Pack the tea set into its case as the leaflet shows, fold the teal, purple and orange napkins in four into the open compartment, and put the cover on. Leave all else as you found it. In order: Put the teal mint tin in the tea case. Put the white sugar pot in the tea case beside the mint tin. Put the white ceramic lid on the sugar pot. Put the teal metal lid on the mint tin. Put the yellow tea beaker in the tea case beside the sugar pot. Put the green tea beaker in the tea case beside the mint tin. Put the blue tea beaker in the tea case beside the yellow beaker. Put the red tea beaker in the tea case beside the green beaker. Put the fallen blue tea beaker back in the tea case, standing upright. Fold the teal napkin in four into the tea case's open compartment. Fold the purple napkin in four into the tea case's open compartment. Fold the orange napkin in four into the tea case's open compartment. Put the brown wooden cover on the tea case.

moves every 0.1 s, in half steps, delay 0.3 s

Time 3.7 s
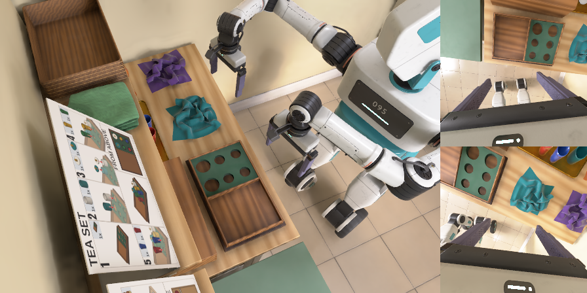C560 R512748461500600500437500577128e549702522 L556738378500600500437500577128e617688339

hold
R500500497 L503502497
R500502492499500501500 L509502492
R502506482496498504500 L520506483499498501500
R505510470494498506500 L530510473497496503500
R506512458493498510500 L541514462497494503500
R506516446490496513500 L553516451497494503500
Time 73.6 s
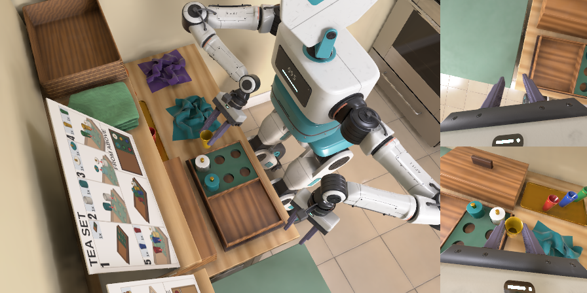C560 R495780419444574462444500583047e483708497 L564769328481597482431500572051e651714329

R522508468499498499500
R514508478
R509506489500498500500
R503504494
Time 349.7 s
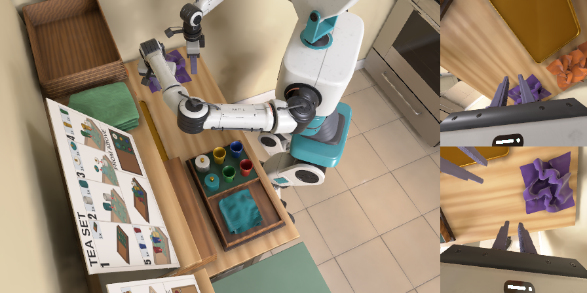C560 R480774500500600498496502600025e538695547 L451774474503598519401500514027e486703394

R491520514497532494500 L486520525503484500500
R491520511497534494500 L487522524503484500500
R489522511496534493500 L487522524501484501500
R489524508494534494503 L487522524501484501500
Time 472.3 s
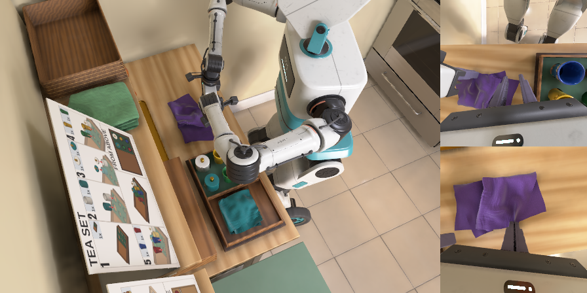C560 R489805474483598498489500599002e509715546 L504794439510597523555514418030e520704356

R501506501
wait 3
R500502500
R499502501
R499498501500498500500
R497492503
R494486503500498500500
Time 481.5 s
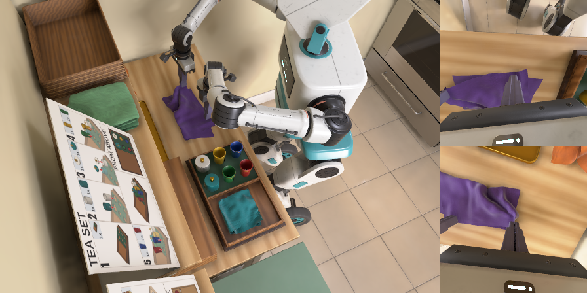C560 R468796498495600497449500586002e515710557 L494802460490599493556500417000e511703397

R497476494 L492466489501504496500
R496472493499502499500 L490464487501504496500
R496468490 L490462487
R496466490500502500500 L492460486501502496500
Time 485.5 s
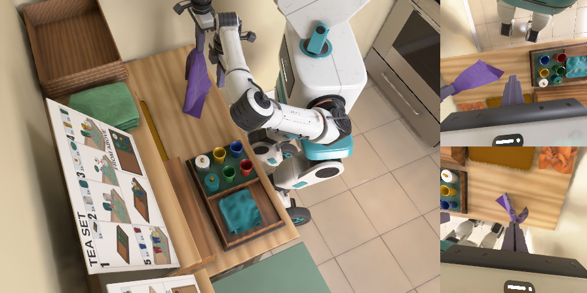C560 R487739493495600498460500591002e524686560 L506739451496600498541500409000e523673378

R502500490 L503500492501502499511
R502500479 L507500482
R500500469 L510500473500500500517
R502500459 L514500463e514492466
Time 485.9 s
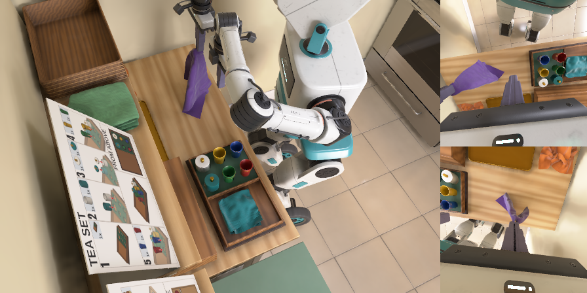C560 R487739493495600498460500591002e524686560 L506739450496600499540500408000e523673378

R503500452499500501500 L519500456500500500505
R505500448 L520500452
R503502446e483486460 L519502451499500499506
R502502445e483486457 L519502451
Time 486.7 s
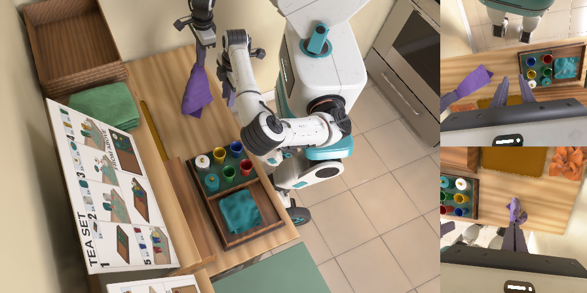C560 R488739474495600498460500592002e517682547 L513740433497600499540500408028e529674361

R499514467499500501500 L510510468500500497503
R495518480 L506514477
R494522491 L502518484
R493524501 L497522494
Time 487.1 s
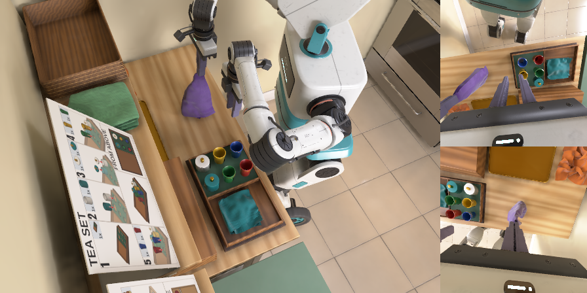C560 R489740464494600497460500591002e514680538 L517740423497600499540500408028e534676351

R490524510 L493524504
R486520517 L491524511
R486518522 L489524517
R486516525 L486526520
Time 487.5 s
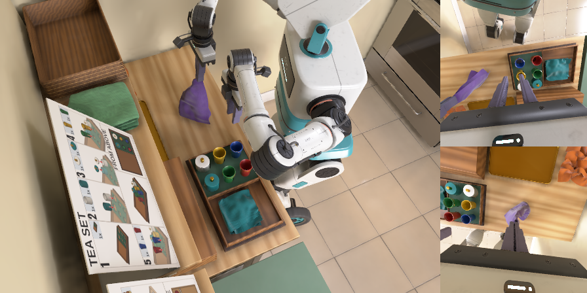C560 R487745462494600497460500591002e512682536 L517745421498600499540500408031e535679348

R484516530 L487526521
R484516530 L487526521
R484520530 L487526521
R486524528e505508517 L490526521
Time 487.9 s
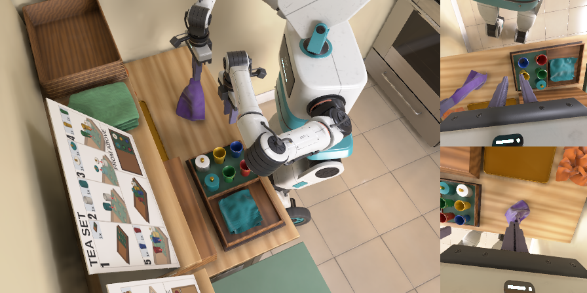C560 R484749467494600496460501592002e512685540 L514750424498600499540500408031e532680351

R486528528 L490528521
R487528530 L491528520
R487532530 L491528520
R487532527 L491528520
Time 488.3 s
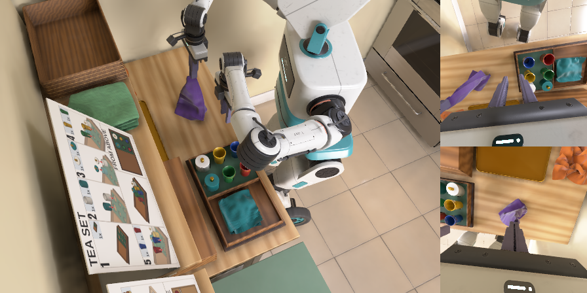C560 R481754473494600497460501591002e514688545 L512756429498600499540500408031e527682356

R486534528 L490528518e487504521
R487532530 L491528520
R487532530 L491528520
R487532530 L491528520
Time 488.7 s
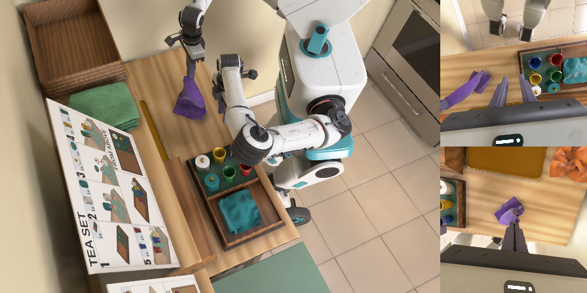C560 R478760480494600497460501591002e514692549 L510762433498600499540500408031e524685360

R486532528 L491528520
R487532527 L491528520
R486532528 L491528520
R487532530 L491528520
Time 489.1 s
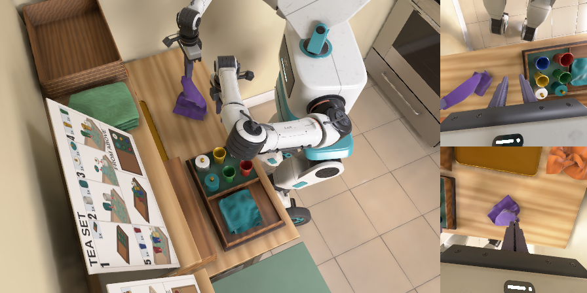C560 R475768486494600497459501591002e516696554 L508768437498600499540500408031e521687365

R488532528 L490526518
R488526523e503506506 L493522515
R490520518 L496518513
R494512511 L497512508
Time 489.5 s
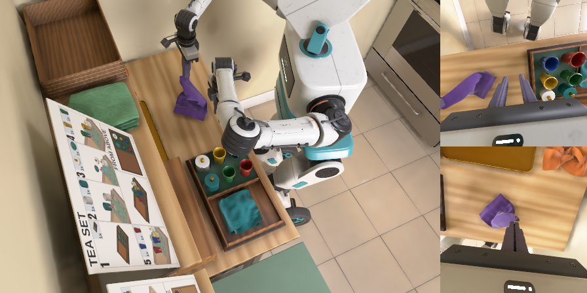C560 R472775492494600497460501591002e517700557 L506775442498600499540500408031e518690370

R497510508 L497508506
hold
hold
hold
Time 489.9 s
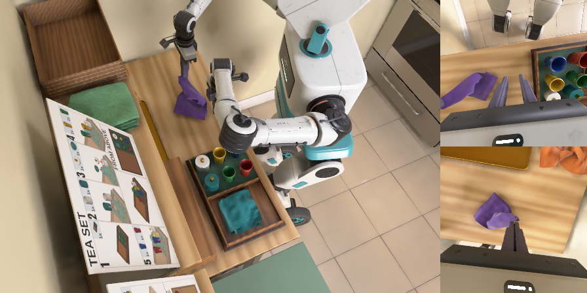C560 R470779496494600496460501591002e518702559 L505778444498600499540500408031e516692373

L497502503501502501492
L494506506501506501486
L489512511501512504500
L481518518503516506482
L477524525506522506500
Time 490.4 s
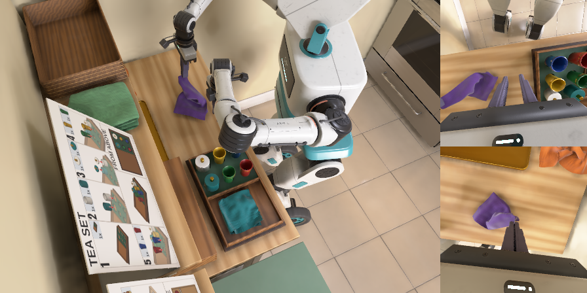C560 R470779496494600497460501591002e518702559 L504779445497600499539500408031e516692373

L470528529506526506497
L469532534506528509500
L469532534506528509495
L470532532506528509500
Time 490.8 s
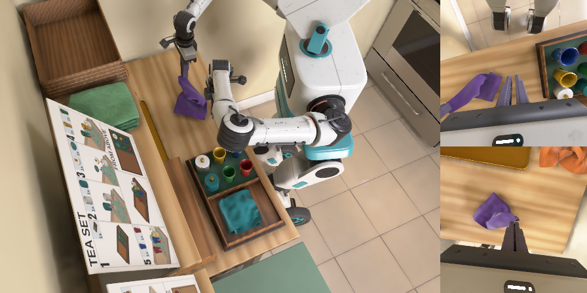C560 R470779496494600497460501591002e518702559 L501782448494600502528503404011e514695375

L471532531507528507500
L476534527507524507500
L480534522506520506500
L484534518504518504500
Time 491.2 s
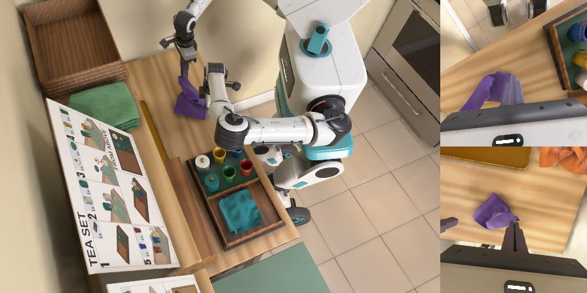C560 R470779496494600497460501591002e518702559 L494789456490599507507508401000e512701379

L487532513504516501500
L493530510504512501500
L494524508503508503500
L496518504501506501500
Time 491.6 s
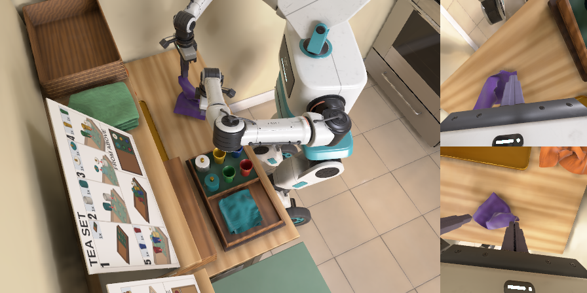C560 R470779496494600497460501591002e518702559 L489797461488598513490512401000e511707382

L497514503
L499510501
hold
L500502500
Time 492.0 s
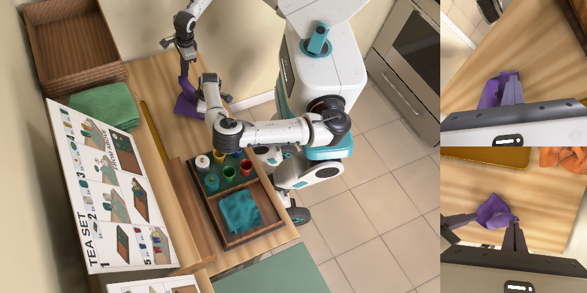C560 R470779496494600497460501591002e518702559 L488802462488598516482514403000e511711382

hold
hold
hold
hold
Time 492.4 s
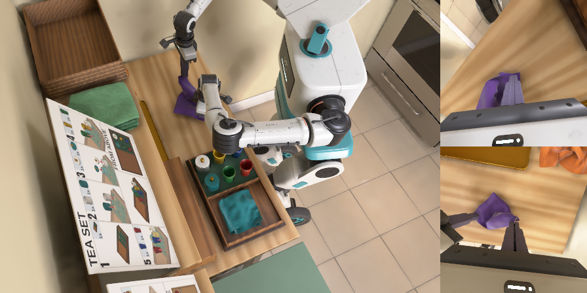C560 R470779496494600497460501591002e518702559 L488804463488598516482514403000e510712383

L500502497
hold
L501504496
L501504496
L500504497
L499502499
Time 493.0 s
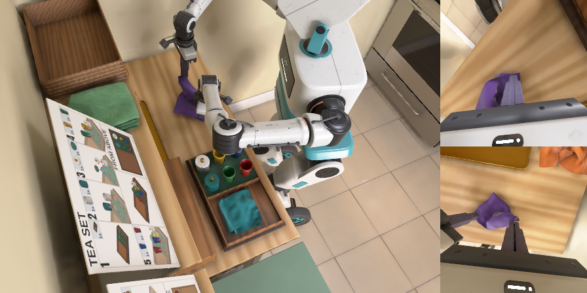C560 R470779496494600497460501591002e518702559 L488804462488598516482514403000e510712382

hold
hold
hold
hold
L500502500
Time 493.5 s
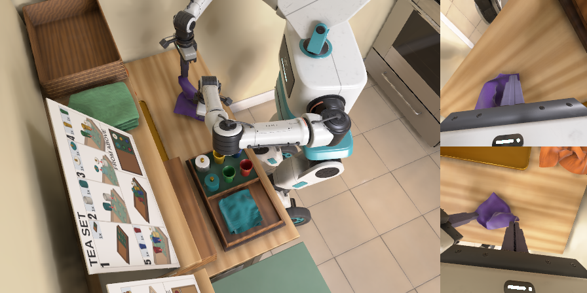C560 R470779496494600497460501591002e518702559 L488805462488598516482514403000e511712382

hold
L500502500
L500502500
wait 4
R501502499
R503504497
R506508494
R507512490 L500502500
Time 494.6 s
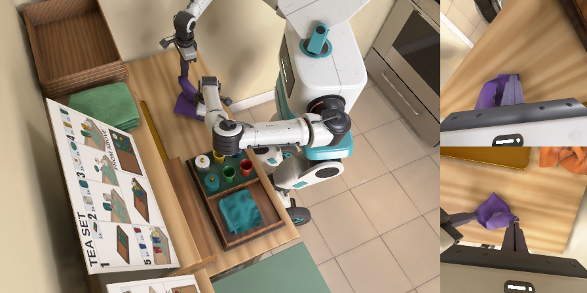C560 R470779496494600497460501591002e518702559 L488805462488598516482514403000e511712382

R510516487
R513520485501500499500
R516520485
R514520486
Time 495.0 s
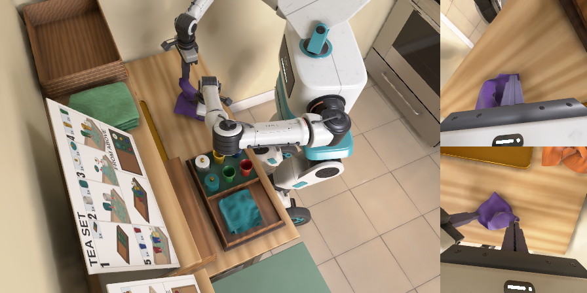C560 R472781494494600497460500591002e517703559 L488805462488598516482514403000e511712382

R511518489
R509514489
R507510490
R504506496501500501500
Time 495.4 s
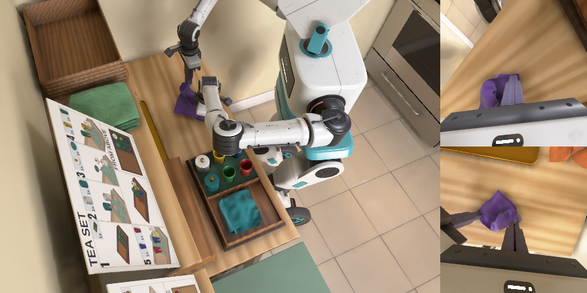C560 R475785491494600497460500592002e516704557 L488805462488598516482514403000e511712382

R501502499
hold
hold
hold
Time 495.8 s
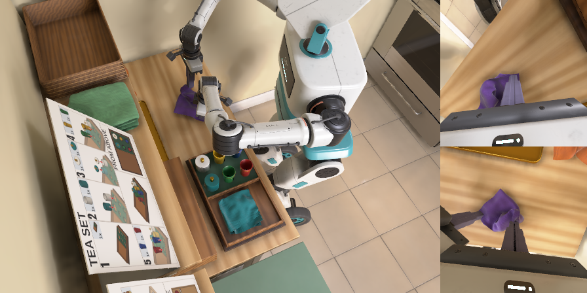C560 R476787490494600498460499591002e515705556 L488805462488598516482514403000e511712382

L501502499
L503502497500496500500
L507502496500492500500
L513502493500488500500
L516502490500486500500
L516504490500484500500
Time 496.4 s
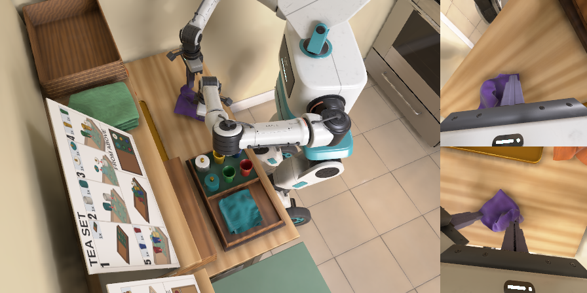C560 R476787490494600498460499591002e515705556 L488805461488598516483514402000e511712382

L518504490500484500500
L518504490500484500500
L518504490500484497500
L518504490500484497500
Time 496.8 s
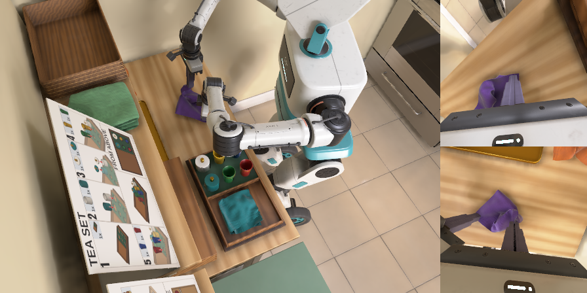C560 R476787490494600498460499591002e515705556 L491805460486598515493514401000e511712380

L518504490499484499500
L521502490500484500500
L520504492500484500500
L518504490500484500500
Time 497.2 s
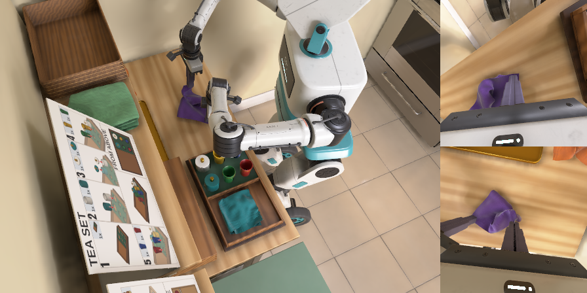C560 R476787490494600498460499591002e515705556 L495805458485598513505514401000e511711379

L518502490499484499500
L518504490499484499500
L518504490500486500500
L518502490500486500500
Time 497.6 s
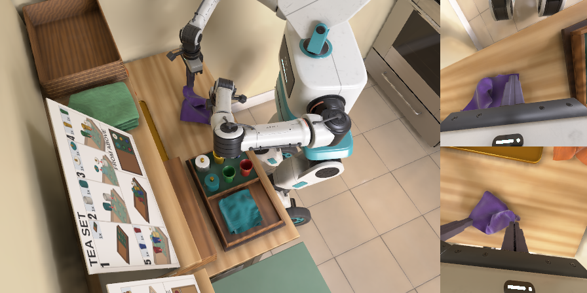C560 R476787490494600498460499591002e515705556 L499805456483598512517514402000e511711379

L516504493499488499500
L511504494500492497500
L509502497501496499500
L504502499500498500500
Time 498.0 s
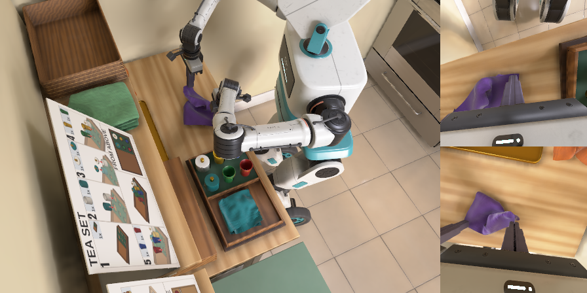C560 R476787490494600498460499591002e515705556 L502805454482598509528514405000e511711378

hold
hold
L501502501500500500510
L500502503499500499508
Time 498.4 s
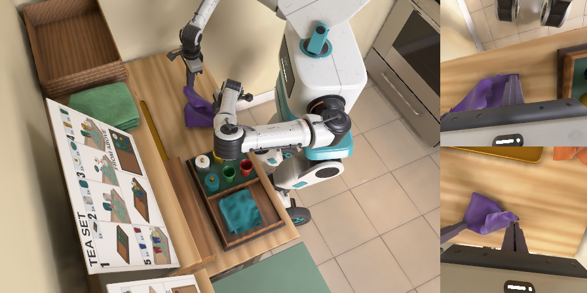C560 R476787490494600498460499591002e515705556 L504805453482598509531514406000e511711378

L499502504499500499511
L499502507499500499500
L500502506497500497512
L499502507496500499500
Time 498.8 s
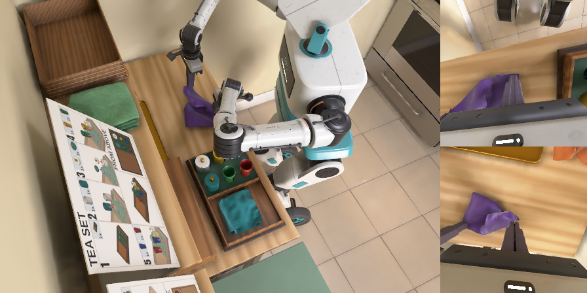C560 R476787490494600498460499591002e515705556 L504805453482598508532513406000e511711378

L497502508497500500516
L499504504497500500500
L499504504497500497506
L499502507
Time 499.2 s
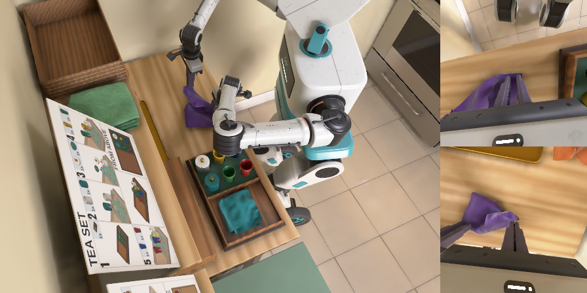C560 R476787490494600498460499591002e515705556 L503805455483598506532511406022e511711381

L499502507499498499500
L499502507497498500500
hold
hold
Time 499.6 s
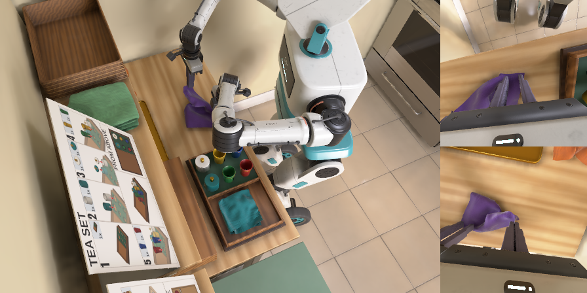C560 R476787490494600498460499591002e515705556 L503805456484599504532509406028e510711383

hold
hold
L499504501
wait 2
L500504500
hold
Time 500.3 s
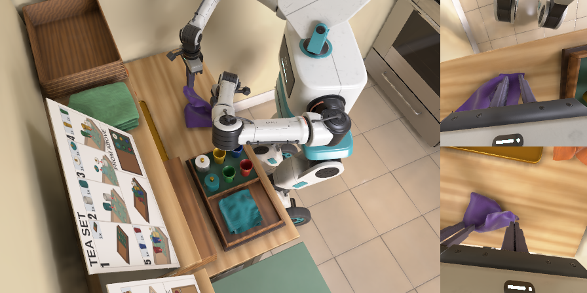C560 R476787490494600498460499591002e515705556 L503805456484599502533507406028e510711385

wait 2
L499504501500500500496
hold
L499504504501500501490
L497502506503500500490
L499502504501500499497
L499504504500500500500
L497502506500500500493
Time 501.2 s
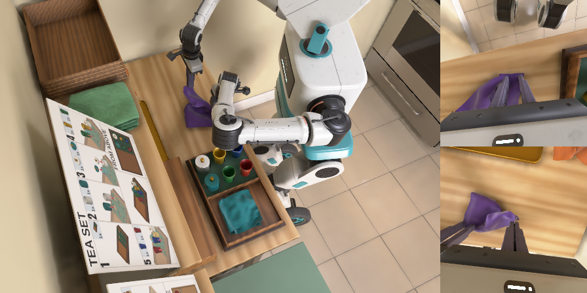C560 R476787490494600498460499591002e515705556 L503805457484599502533507406018e510711385

L497502506
L499502504501500501497
L499504504
L499504504500502500497
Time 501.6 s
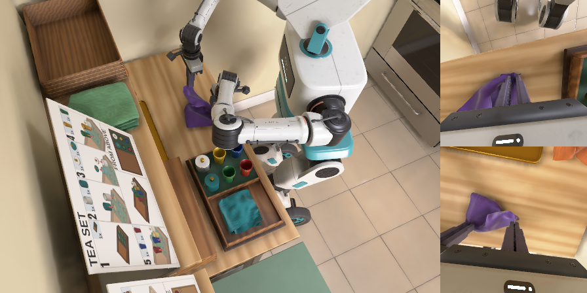C560 R476787490494600498460499591002e515705556 L502805458485599502533507406012e510711386

L499504504
L499504504
L499504504
hold
